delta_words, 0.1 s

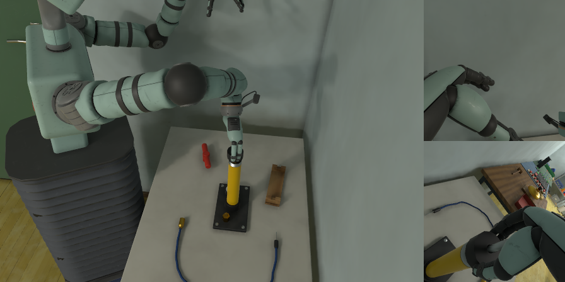R 72 788 782, 0 100 0, 4 0 -100, 41, tips 11 10 104, 17 64 105, 3 63 105. L 41 499 1103, 16 59 -79, -98 18 -7, 81, tips 13 10 103, 18 -89 104, 3 -90 105. Base. Camera 1799, 0 69 73, 100 0 0

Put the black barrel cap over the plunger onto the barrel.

R down 8 near 1 tipaway 0 close 15t503522496i500489498m501495499 L right 0t500500500 B500500500
